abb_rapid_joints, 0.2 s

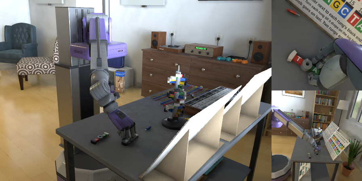R joints 42 72 244 38 -55 -63, 671 -409 20, -1 11 -99, 99 10 0, 20, tips 15 30 121, 23 67 123, 7 64 122, -9 31 78, -18 32 70. Torso joints 706. Base. Camera 1260 -1090 525, -60 74 -31, 77 63 3
MoveAbsJ [41.6,71.7,244.2,37.7,-54.9,-63.1], vmax, fine, tool0;
g_MoveTo 20.3;
Set_thumb [15.3,30.1,121.5];
Set_index [23.4,67.3,122.7];
Set_middle [6.5,63.5,122.5];
Set_ring [-8.5,31.1,78.1];
Set_little [-18.2,32.2,69.9];
Set_torso [706.5];
Set_base [0.0,0.0,0.0];

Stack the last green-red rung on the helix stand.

MoveAbsJ [41.5,71.4,245.0,37.8,-54.6,-63.3], vmax, fine, tool0;
g_MoveTo 14.5;
Set_thumb [15.3,33.1,121.5];
Set_index [23.4,64.4,122.7];
Set_middle [6.5,59.5,122.5];
Set_ring [-8.6,31.0,77.7];
Set_little [-18.0,32.4,70.5];
Set_base [0.0,0.2,0.0];
